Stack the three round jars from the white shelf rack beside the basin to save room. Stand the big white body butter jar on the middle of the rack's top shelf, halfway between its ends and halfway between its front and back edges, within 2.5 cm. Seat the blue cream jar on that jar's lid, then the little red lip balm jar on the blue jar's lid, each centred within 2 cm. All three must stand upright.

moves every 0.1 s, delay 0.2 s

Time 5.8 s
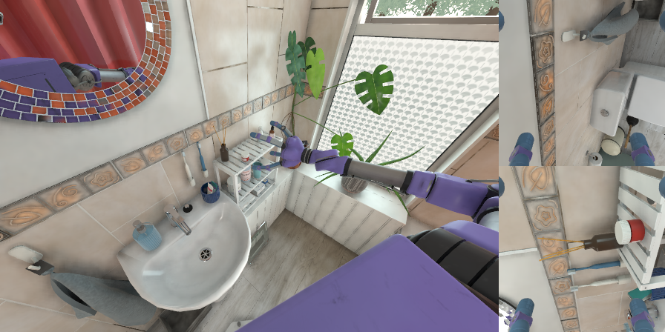C541 R519610405420515559461562432195t500390679i609500679m500609679r391500679 L383554265470590531595526518196t500610679i610500679m500390679r390500679 E476541

R505538490483508498500
R503538486483506498500
R502538483482504498500
R501537480482503498500
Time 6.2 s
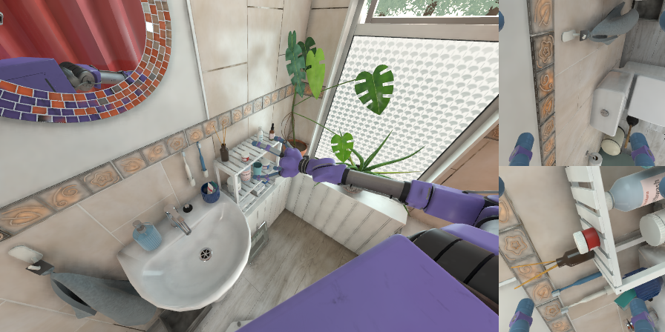C541 R522626402429530564452546425195t500390679i609500679m500609679r391500679 L383554265470590531595526518196t500610679i610500679m500390679r390500679 E476541

R501535479482503499500
R501532479482503500500
R502529480481503501500
R504527482481504502500
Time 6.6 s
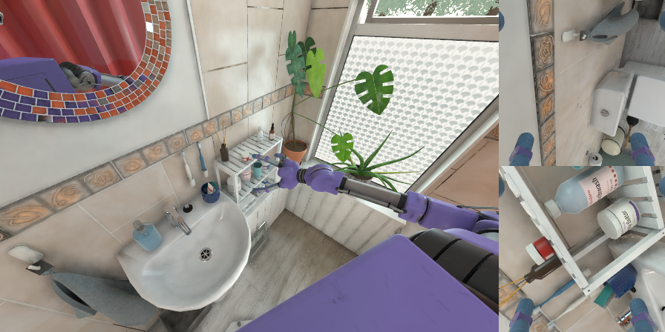C541 R523642394433546558448527419195t500390679i609500679m500609679r391500679 L383554265470590531595526518196t500610679i610500679m500390679r390500679 E476541

R506526485481505503500
R507524488481506504500
R509521492482507504500
R512519496482508505500
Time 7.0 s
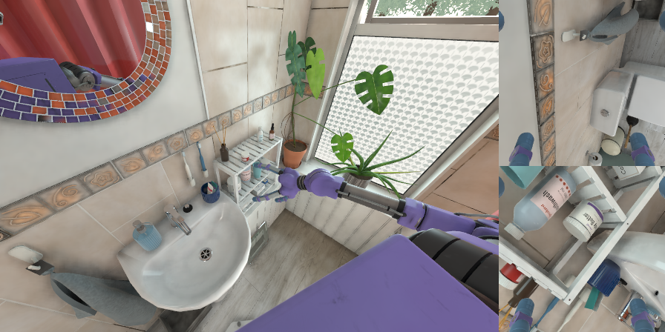C541 R524654387434558548442502419195t500390679i609500679m500609679r391500679 L383554265470590531595526518196t500610679i610500679m500390679r390500679 E476541

R513518499482510506500
R515517502482511506500
R515514505484512506500
R516512507485512505500
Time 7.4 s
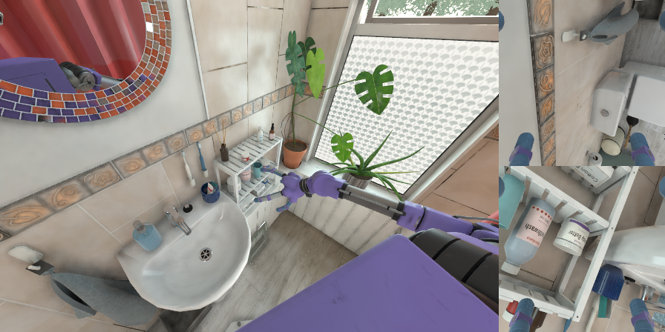C541 R529662385435564541433477430195t500390679i609500679m500609679r391500679 L383554265470590531595526518196t500610679i610500679m500390679r390500679 E476541

R515511507487511505500
R514509507489510505500
R512507506491509504500
R510505506493507503500
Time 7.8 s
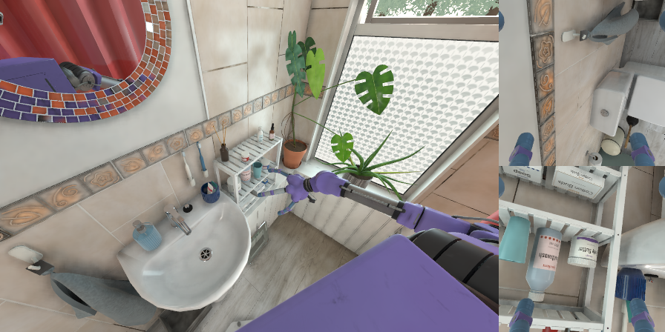C541 R536667387436567538425458449195t500390679i609500679m500609679r391500679 L383554265470590531595526518196t500610679i610500679m500390679r390500679 E476541

R508504505494506502500
R506504503496505501500
R504502502497503501500
R502501501
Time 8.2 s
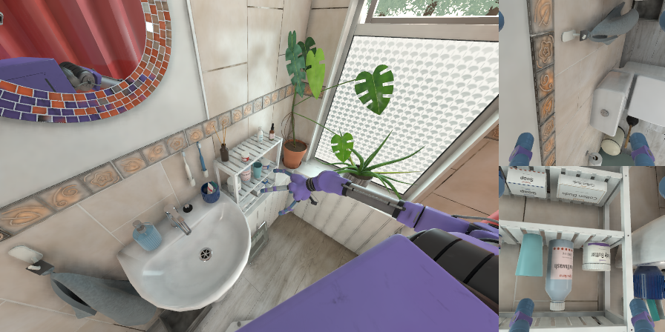C541 R540670390437568537423450461195t500390679i609500679m500609679r391500679 L383553265470590531595526518196t500610679i610500679m500390679r390500679 E476541

hold
hold
R496500502500499500500t500502500i498500500m500498500r502500500
R491501504500498501500t500504501i494500502m500494502r506500502
